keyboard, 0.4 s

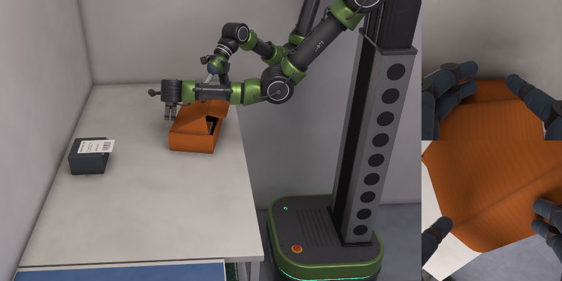R -3 715 1405, -16 97 -19, 63 25 74, 86, tips 0 -52 145, 12 51 147, -12 51 146. L -165 809 1475, -13 88 45, 5 -45 89, 29, tips 0 24 145, 12 -23 147, -12 -23 147. Base. Camera 892, -1 54 84, 100 2 0

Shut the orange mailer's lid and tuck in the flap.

R> a11 f27 w2 k2 j1 index 0 0 -1 L> middle 0 -1 0
